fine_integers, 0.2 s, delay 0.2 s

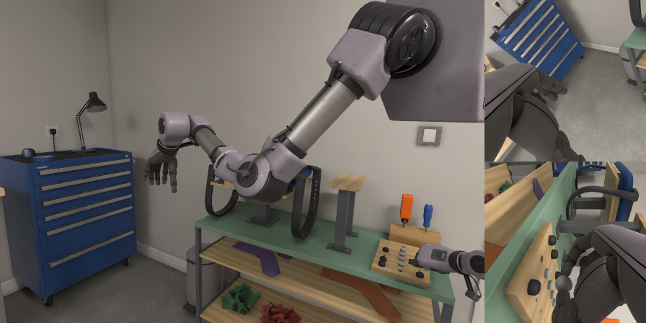R 74 -271 775, 36 -70 -62, 93 35 14, 8, tips 15 29 108, 22 60 110, 5 44 69, -11 41 62, -27 39 56. L 592 424 1037, 0 0 -100, -100 0 0, 96, tips 15 12 123, 26 -105 124, 5 -106 125, -16 -106 122, -40 -102 103. Base. Camera -223 715 1263, 80 -58 -17, -58 -81 2
7442,-27129,77487,13561,18341,-4952,812,1533,2873,10846,2206,6019,10981,500,4351,6930,-1145,4085,6240,-2732,3858,5585,59188,42423,103746,22219,-22201,12,9600,1504,1200,12308,2592,-10544,12443,500,-10620,12530,-1612,-10637,12167,-3973,-10203,10318,0,0,0

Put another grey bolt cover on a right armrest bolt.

12988,-30372,85447,14165,18139,-5639,513,1568,3084,10796,2216,5805,10911,500,4349,6988,-1130,4038,6271,-2707,3814,5632,59225,42422,103769,22229,-22206,12,9600,1500,1194,12310,2592,-10540,12445,500,-10616,12531,-1612,-10637,12167,-3972,-10201,10319,3,-2,0
